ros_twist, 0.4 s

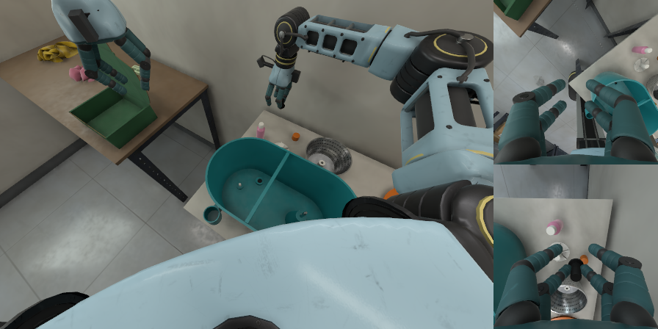R 560 -270 193, 1 0 -100, 66 -75 1, 36, tips 19 -26 131, 19 26 131, -19 14 133, -19 -14 133. L 489 118 394, 0 0 -100, 0 -100 0, 28, tips 19 22 131, 19 -22 131, -19 -22 131, -19 22 131. Base. Camera 117 -19 612, 45 -14 -88, -29 -96 0

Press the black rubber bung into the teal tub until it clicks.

right_twist: {linear: {x: -0.143, y: 0.120, z: 0.077}, angular: {x: 0.01, y: 0.01, z: 0.71}}
right_gripper: {position: 0.036}
right_thumb: {thumb_x: 0.000, thumb_y: 0.000, thumb_z: 0.000}
right_index: {index_x: 0.000, index_y: 0.000, index_z: 0.000}
right_middle: {middle_x: 0.000, middle_y: 0.000, middle_z: 0.000}
right_ring: {ring_x: 0.000, ring_y: 0.000, ring_z: 0.000}
left_twist: {linear: {x: 0.000, y: 0.000, z: 0.000}, angular: {x: 0.00, y: 0.00, z: 0.00}}
left_gripper: {position: 0.028}
left_thumb: {thumb_x: 0.000, thumb_y: 0.000, thumb_z: 0.000}
left_index: {index_x: 0.000, index_y: 0.000, index_z: 0.000}
left_middle: {middle_x: 0.000, middle_y: 0.000, middle_z: 0.000}
left_ring: {ring_x: 0.000, ring_y: 0.000, ring_z: 0.000}
cmd_vel: {linear: {x: 0.000, y: 0.000}, angular: {z: 0.000}}
